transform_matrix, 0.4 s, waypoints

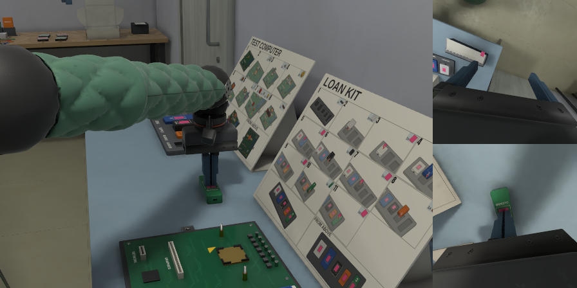R 681 -408 32, 0 0 -100, -98 20 0, 3. L 532 519 358, 0 0 -100, 0 100 0, 110. Camera 323 -1234 466, 38 85 -36, 91 -41 0
right matrix: -0.200 -0.980 0.004 0.681 -0.980 0.200 -0.001 -0.408 0.000 -0.004 -1.000 0.032; gripper: 0.003
left matrix: -1.000 0.000 -0.002 0.532 0.000 1.000 -0.001 0.519 0.002 -0.001 -1.000 0.358; gripper: 0.110

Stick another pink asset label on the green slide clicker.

right matrix: -0.200 -0.980 0.003 0.681 -0.980 0.200 0.000 -0.409 -0.001 -0.002 -1.000 0.036; gripper: 0.006
left matrix: -1.000 0.000 -0.003 0.532 0.000 1.000 -0.002 0.518 0.003 -0.002 -1.000 0.358
